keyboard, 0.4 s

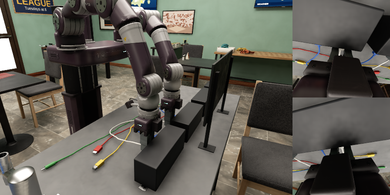R 7 392 512, -2 100 1, -52 0 -85, 20. L 104 392 677, -1 100 0, -51 0 -86, 20. Base. Camera 439, 0 38 93, 100 -1 0

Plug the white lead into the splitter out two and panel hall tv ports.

R> d7 s4 x20 L> d7 r1 s4 x20
